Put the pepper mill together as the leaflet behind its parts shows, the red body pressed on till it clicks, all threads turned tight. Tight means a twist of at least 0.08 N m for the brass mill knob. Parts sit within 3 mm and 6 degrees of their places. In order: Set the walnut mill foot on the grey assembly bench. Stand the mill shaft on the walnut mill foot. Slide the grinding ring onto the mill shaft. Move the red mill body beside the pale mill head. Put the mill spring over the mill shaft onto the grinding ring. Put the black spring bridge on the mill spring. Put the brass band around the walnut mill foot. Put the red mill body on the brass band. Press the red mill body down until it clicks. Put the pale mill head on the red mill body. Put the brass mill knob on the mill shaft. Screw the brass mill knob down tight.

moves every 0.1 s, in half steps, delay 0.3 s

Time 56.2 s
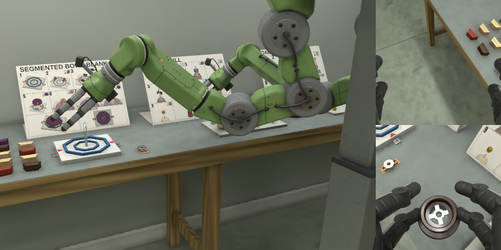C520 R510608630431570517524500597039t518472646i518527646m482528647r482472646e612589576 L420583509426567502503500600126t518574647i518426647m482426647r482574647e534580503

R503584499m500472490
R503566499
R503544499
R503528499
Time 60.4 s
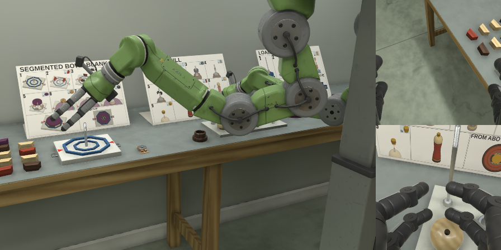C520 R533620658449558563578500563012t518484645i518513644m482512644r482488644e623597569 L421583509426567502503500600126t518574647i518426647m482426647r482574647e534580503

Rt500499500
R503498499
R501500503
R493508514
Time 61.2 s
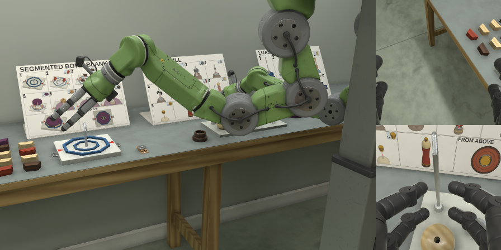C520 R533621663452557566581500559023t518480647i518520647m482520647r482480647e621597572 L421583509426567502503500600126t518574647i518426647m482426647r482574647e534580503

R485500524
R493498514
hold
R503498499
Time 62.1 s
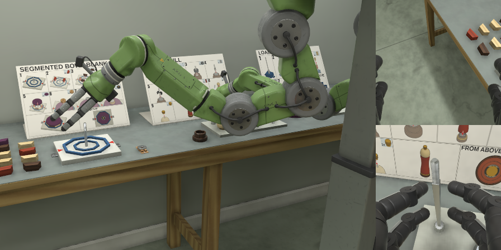C520 R528623669452557566581500559018t518483647i518517647m482517647r482482647e616595577 L421583509426567502503500600126t518574647i518426647m482426647r482574647e534580503

Rt500505500i500494500m500494500r500506500
Rt500505500i500494500m500494500r500506500
Rt500505500i500494500m500494500r500506500
Ri500498499m500497499r500502499
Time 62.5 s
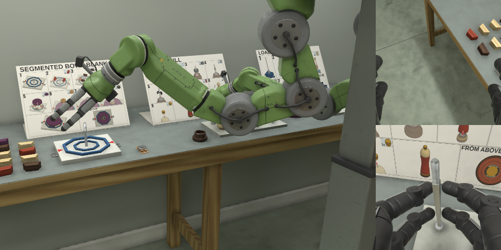C520 R528623669452557566581500559005t518489647i518510647m482510647r482489647e616595577 L421583509426567502503500600126t518574647i518426647m482426647r482574647e534580503

Rt500508495i500487493m500484492r500515492
Rt500520487i500470480m500467478r500532479
Rt500524484i500465475m500462473r500537474
Rt500516490i500475484m500471482r500529483
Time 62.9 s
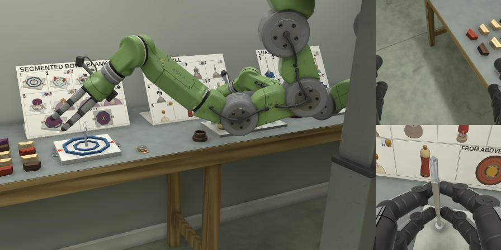C520 R528623669452557566581500559000t518493647i518507647m482509648r482490648e616595577 L421583509426567502503500600126t518574647i518426647m482426647r482574647e534580503

R503496499t500508495i500484491m500480489r500519490
R503490499t500501498i500495497m500490495r500510496
R503482499t500498500i500500499m500494498r500505499
R502478501i500501500r500505498
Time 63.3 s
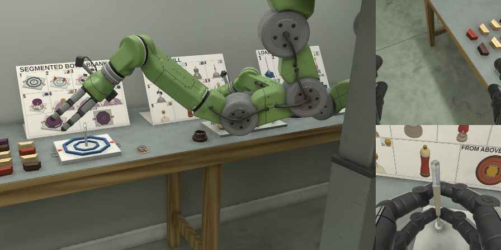C520 R528623669452557566581500559000t518495645i518505645m482507647r482492646e616595577 L420583509426567502503500600126t518574647i518426647m482426647r482574647e534580503

R502478501501502498500
R503478499t500506497i500491496m500485493r500515493
R503480499500500500500t500520488i500472482m500466478r500533479
R503488499t500524485i500467476m500460471r500539473
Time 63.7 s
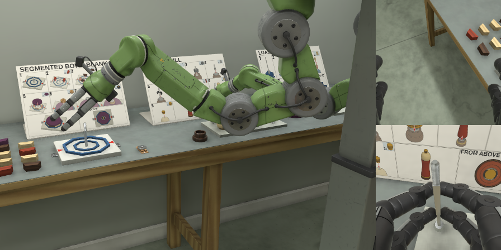C520 R528619670452557566581500558000t518492645i518506645m482508647r482491647e615594577 L421583509426567502503500600126t518574647i518426647m482426647r482574647e534580503

Rt500516490i500476484m500468480r500531481
R503498499t500509495i500486492m500477488r500522489
Rt500502499i500495498m500487494r500512495
R500496496500498500500t500496501i500503501m500494497r500505498
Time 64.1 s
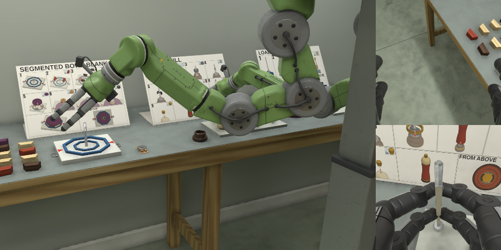C520 R528617670452557566581500558000t518494644i518504644m482507647r482492646e615594578 L421583509426567502503500600126t518574647i518426647m482426647r482574647e534580503

R494494477500488500500i500503501m500494497
R485488454500478500500
R480486438500468500500t500513493i500482490m500475486r500524487
R477482432500464500500t500526484i500465474m500459470r500540471
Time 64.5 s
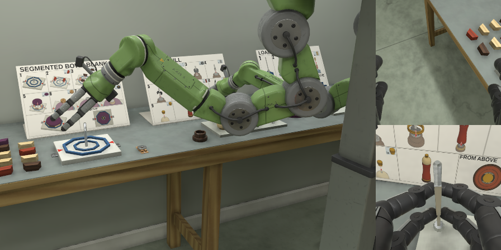C520 R527616668450557565579500561000t518490645i518506645m482508647r482491647e615594577 L420583509426567502503500600126t518574647i518426647m482426647r482574647e534580503

R476484429499462502500t500530478i500461464m500452458r500547459
R474482428499462502500t500524484i500467473m500458467r500542468
R474484428500462500500t500517489i500475482m500464476r500535477
R473482430500462500500t500511493i500483489m500472483r500527484
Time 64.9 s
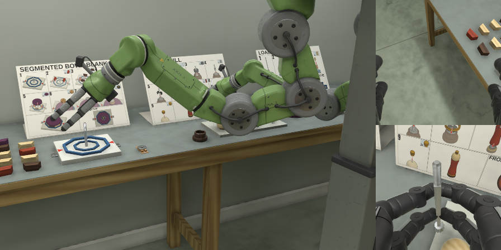C520 R522614656438558554565499576000t518494643i518503643m482507646r482492646e618594574 L421583509426567502503500600126t518574647i518426647m482426647r482574647e534580503

R473482430500462500500t500504497i500492495m500481490r500519491
R475484431499464502500t500497501i500501501m500490496r500509497
R479494444499470502500t500495502i500506503m500494498r500505499
R487502460498478499500e497506501
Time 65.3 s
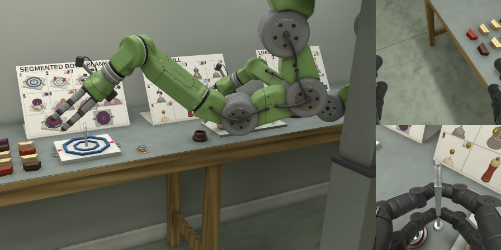C520 R516611641426557536543499590000t518493642i518504643m482507646r482492646e620594572 L420583509426567502503500600126t518574647i518426647m482426647r482574647e534580503

R493510478498488499500t500505498i500494497m500485493r500515493
R500514491500494500500t500520489i500473482m500466478r500534478
R502518496t500531479i500460466m500453460r500546461
R504518497t500527482i500464470m500454462r500545463
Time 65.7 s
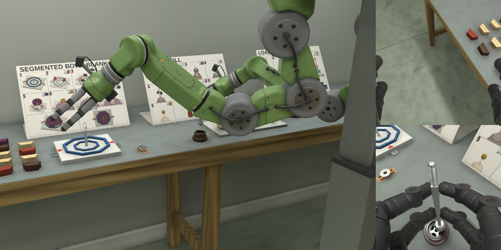C520 R512611630421558521526499597001t518490644i518507644m482508647r482491647e620595571 L421584509426567502503500600126t518574647i518426647m482426647r482574647e533581503

R503512499t500520487i500471479m500461471r500539472
Rt500513492i500479487m500468480r500531481
Rt500507496i500488493m500476487r500523488
Rt500500499i500497499m500485493r500514494
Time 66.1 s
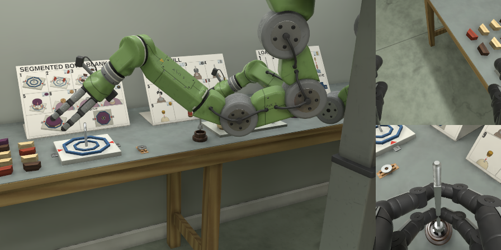C520 R511614629421558520525499597000t518494642i518504642m482507646r482492646e620596571 L421583509426567502503500600126t518574647i518426647m482426647r482574647e533581503

Rt500494502i500506503m500495498r500505498
Ri500506503
Rm500494497
Rt500514493i500481489m500473485r500527485
Rt500528483i500463472m500458468r500542469
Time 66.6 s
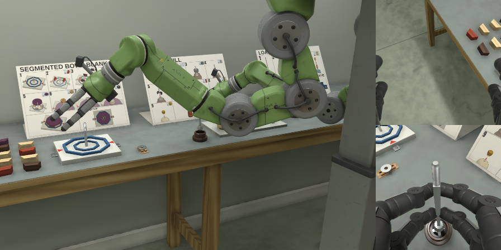C520 R511614630421558521525499597001t518490643i518506644m482508647r482491647e620596571 L420583509426567502503500600126t518574647i518426647m482426647r482574647e533581503

Rt500530479i500461465m500452458r500548459
Rt500522485i500469475m500458466r500542467
Rt500516490i500476483m500464475r500535476
Rt500509494i500484490m500472483r500527484
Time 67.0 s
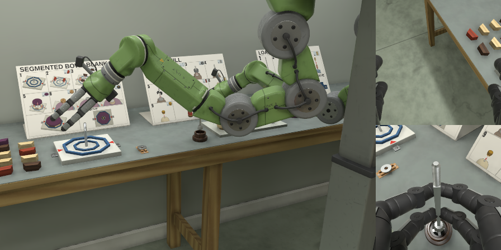C520 R511614630421558521525499597000t518494641i518503642m482507646r482492646e620596571 L421583509426567502503500600126t518574647i518426647m482426647r482574647e533581503

Rt500502498i500493497m500481490r500519491
Rt500496501i500503502m500490496r500509496
Rt500494503i500507504m500494498r500505498
hold
Rt500507497i500490495m500481490r500519491
Rt500524487i500469479m500463475r500536476
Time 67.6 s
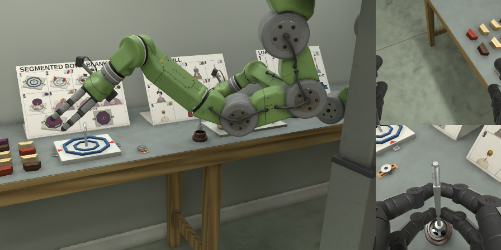C520 R511614630421558521525499597001t518489643i518506644m482508647r482491647e620596571 L420583509426567502503500600126t518574647i518426647m482426647r482574647e533581503

Rt500532478i500458463m500452457r500548458
Rt500525484i500466472m500456464r500544465
Rt500518489i500473481m500463473r500538474
Rt500512493i500481488m500470481r500530482
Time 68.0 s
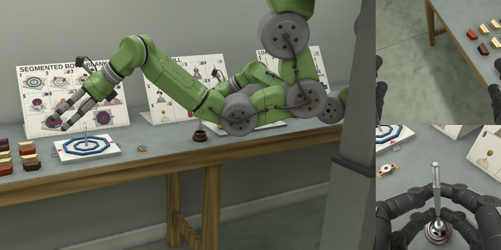C520 R511614630421558521525499597000t518494641i518503642m482507646r482492646e620596571 L420583509426567502503500600126t518574647i518426647m482426647r482574647e533581503

Rt500505497i500490494m500478488r500522489
Rt500498500i500499500m500487494r500513495
Rt500493502i500506503m500495498r500505498
hold
Rt500502500i500497499m500487494r500513494
Rt500519491i500475484m500468480r500532480
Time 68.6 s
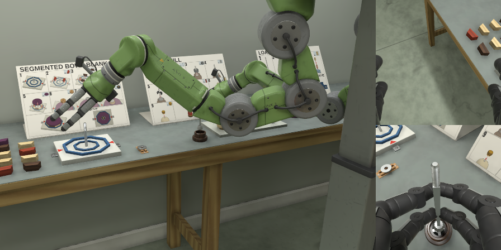C520 R511614630421558521525499597000t518492642i518504643m482507647r482491647e620596571 L420583509426567502503500600126t518574647i518426647m482426647r482574647e533581503

Rt500531481i500460468m500455463r500546464
Ri500465471m500455463r500545464
Rt500519488i500472480m500462472r500538473
Rt500513492i500480487m500469480r500531481
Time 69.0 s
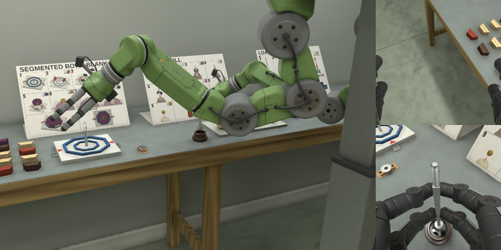C520 R511614630421558521525499597000t518492642i518503642m482507647r482491646e620596571 L420583509426567502503500600126t518574647i518426647m482426647r482574647e533581503

R503502499t500506496i500489494m500477487r500522488
R505508498t500499500i500498500m500486494r500513494
R505512498t500494502i500506503m500494498r500505498
R505512498i500506503
R503512499
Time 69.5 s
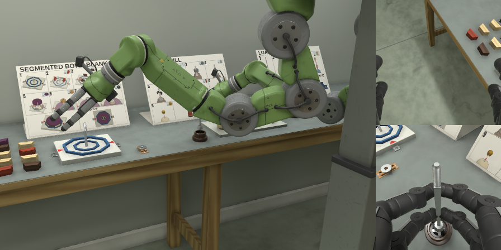C520 R511614630421558521525499597000t518493642i518504642m482507647r482492646e620596571 L420583509426567502503500600126t518574647i518426647m482426647r482574647e533581503

R503510499t500514493i500481489m500474484r500527485
R503508499499500502500t500528483i500463472m500458468r500542469
R503508499t500529479i500462465m500453458r500548459
R503510499t500522486i500470476m500459468r500542469
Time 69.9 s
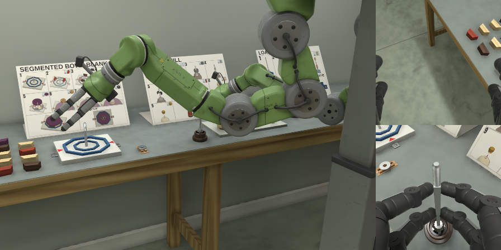C520 R512617629421558521525499597005t518488644i518509645m482508647r482490647e621597570 L421583509426567502503500600126t518574647i518426647m482426647r482574647e533581503

R503508499t500515491i500477484m500465476r500534477
R503506499t500508495i500485491m500473484r500527485
Rt500502499i500494497m500482491r500518491
Rt500495502i500503502m500491496r500508497
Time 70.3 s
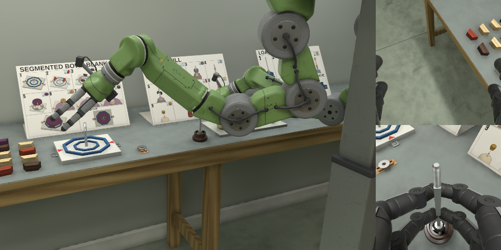C520 R512619629420557520525500597000t518494641i518503642m482507646r482492646e621597570 L420583509426567502503500600126t518574647i518426647m482426647r482574647e533581503

Rt500494503i500507504m500494498r500505498
Ri500506503
Rt500506498i500492496m500483492r500517492
Rt500522488i500470480m500465477r500535478
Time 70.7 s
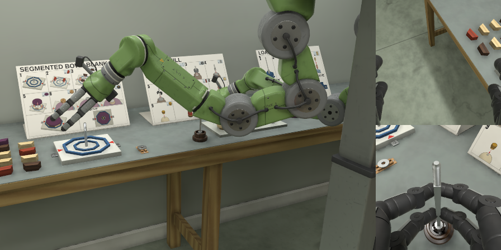C520 R512620629420557520525500597000t518490642i518505643m482508647r482491647e622597570 L421583509426567502503500600126t518574647i518426647m482426647r482574647e533581503

R503502499t500532478i500458464m500453459r500547460
Rt500526483i500466472m500455463r500545464
Rt500519488i500473480m500462472r500538473
Rt500512493i500480488m500469481r500531482
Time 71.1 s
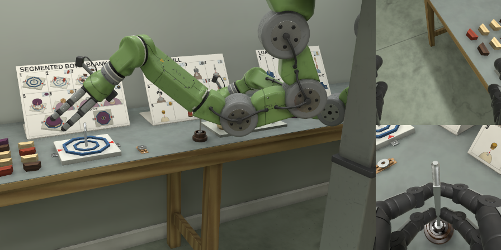C520 R512620629420557520525500597000t518493642i518503642m482507646r482492646e622597570 L421583509426567502503500600126t518574647i518426647m482426647r482574647e533581503

Rt500506496i500489494m500477487r500522488
Rt500499500i500498500m500486494r500513494
Rt500494502i500507504m500495498r500505498
hold
Ri500505502
Rt500507497i500491495m500483492r500517492
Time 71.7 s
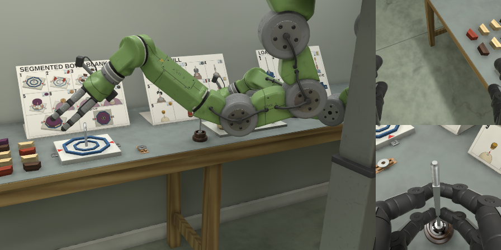C520 R512620629420557520525500597000t518492642i518504642m482507646r482491646e622597570 L421583509426567502503500600126t518574647i518426647m482426647r482574647e533581503

Rt500505499i500494497m500490495r500511495
Rt500495502i500507501m500502498r500499498
Rt500486504i500517504m500510500r500491500
Rt500488503m500511501r500489501
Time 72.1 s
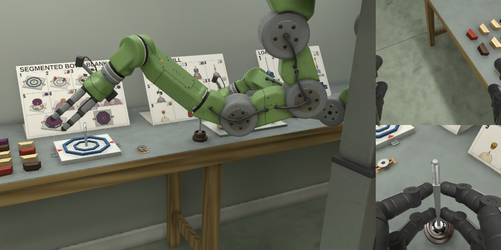C520 R512620629420557520525500597000t518491642i518505643m482508647r482491646e622597570 L421583509426567502503500600126t518574647i518426647m482426647r482574647e533581503

R503498499500500500500t500494501m500510501
Rt500499500i500503500m500504500r500496500
Rt500501500r500499500
Ri500499500
